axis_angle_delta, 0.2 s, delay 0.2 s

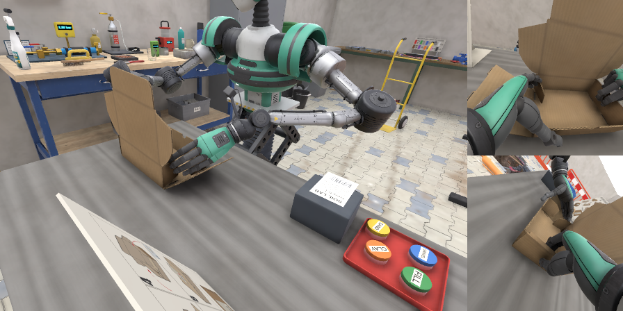R 545 -39 42, 12 11 -99, -8 99 11, 3, tips 15 42 123, 23 61 124, 6 60 124, -10 42 56, -22 42 51. L 515 166 60, 23 -71 -66, -97 -25 -7, 96, tips 15 23 116, 21 -118 117, 4 -117 118, -12 -118 115, -29 -115 94. Base. Camera 871 670 409, -64 -59 -49, -70 71 7

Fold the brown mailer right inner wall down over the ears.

right position: 0.1 0.2 -2.1; rotation: 0.93 0.35 -0.09 0.2; gripper: 0.0; thumb: 0.1 2.0 -0.9; index: -0.1 -0.6 -0.2; middle: 0.0 -0.8 -0.3; ring: 0.0 0.1 -0.1; little: 0.1 0.0 0.0
left position: 0.0 0.1 -0.9; rotation: -0.11 0.99 0.10 2.4; thumb: 0.0 0.0 0.0; index: -0.8 0.9 0.3; middle: 0.0 0.0 0.0; ring: 0.0 0.0 0.0; little: 0.0 -0.1 -0.1
base: 0.0 0.0 0.0
